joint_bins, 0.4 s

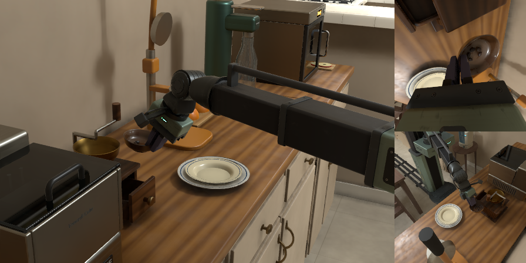R joints 22 163 163 11 -63 -109, 813 -273 129, 49 -1 -87, 87 -10 49, 7. Torso joints 679. Camera 248 730 627, 38 -84 -38, -91 -42 2

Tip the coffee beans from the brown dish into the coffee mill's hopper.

124 95 95 190 170 115 15 128
